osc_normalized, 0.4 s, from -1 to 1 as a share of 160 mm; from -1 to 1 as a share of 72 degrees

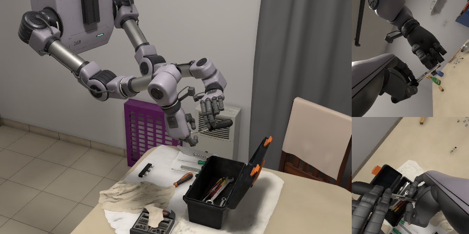R 698 -92 382, 1 78 -62, 43 -57 -70, 10, tips 15 29 108, 22 64 110, 5 44 69, -11 40 63, -27 38 56. L 742 -56 414, 58 -47 -66, -14 75 -65, 14, tips 16 -33 124, 22 -63 125, 5 -61 125, -12 -43 56, -28 -40 51. Base. Camera 1478 -1155 1168, -55 68 -48, 78 63 0

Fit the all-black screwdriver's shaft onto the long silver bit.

[-0.024, -0.041, 0.014, 0.000, 0.000, 0.000, 0.80, 0.005, 0.008, 0.000, 0.000, 0.000, 0.000, 0.000, -0.001, 0.014, 0.001, -0.001, 0.010, 0.001, -0.003, 0.011, 0.000, 0.000, 0.000, 0.000, 0.000, 0.000, 1.00, 0.000, 0.000, 0.000, 0.000, 0.000, 0.000, 0.000, 0.000, 0.000, 0.000, 0.000, 0.000, 0.000, 0.000, 0.000, 0.000, 0.000, 0.000]
